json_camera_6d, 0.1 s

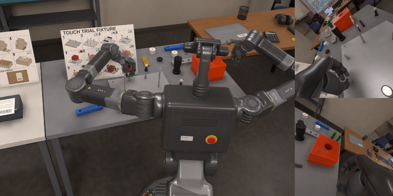R 474 -199 1553, -4 74 67, 3 -67 74, 29, tips 16 25 124, 24 69 125, 6 69 125, -10 40 66, -22 39 59. L -105 -136 1669, -2 74 67, -84 35 -42, 8, tips 15 -35 125, 24 -59 126, 6 -57 126, -10 -42 57, -22 -41 52. Base. Camera 1084, 4 -74 -67
{"right": {"position": [0.474, -0.199, 1.553], "rotation": [-0.999, -0.049, -0.002, 0.031, -0.670, 0.742], "gripper": 0.029, "thumb": [0.016, 0.025, 0.124], "index": [0.024, 0.069, 0.125], "middle": [0.006, 0.069, 0.125], "ring": [-0.010, 0.040, 0.066], "little": [-0.022, 0.039, 0.059]}, "left": {"position": [-0.105, -0.136, 1.669], "rotation": [0.544, 0.574, -0.612, -0.839, 0.351, -0.416], "gripper": 0.008, "thumb": [0.015, -0.035, 0.125], "index": [0.024, -0.059, 0.126], "middle": [0.006, -0.057, 0.126], "ring": [-0.010, -0.042, 0.057], "little": [-0.022, -0.041, 0.052]}, "base": [0.000, 0.000, 0.000]}

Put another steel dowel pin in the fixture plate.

{"right": {"position": [0.474, -0.199, 1.553], "rotation": [-0.999, -0.050, -0.003, 0.031, -0.670, 0.741], "gripper": 0.029, "thumb": [0.016, 0.025, 0.124], "index": [0.024, 0.069, 0.125], "middle": [0.006, 0.069, 0.125], "ring": [-0.010, 0.040, 0.065], "little": [-0.021, 0.039, 0.059]}, "left": {"position": [-0.091, -0.162, 1.638], "rotation": [0.675, 0.509, -0.534, -0.737, 0.441, -0.511], "gripper": 0.025, "thumb": [0.015, -0.025, 0.125], "index": [0.024, -0.069, 0.126], "middle": [0.006, -0.069, 0.126], "ring": [-0.010, -0.041, 0.061], "little": [-0.022, -0.041, 0.053]}, "base": [0.000, 0.000, 0.000]}
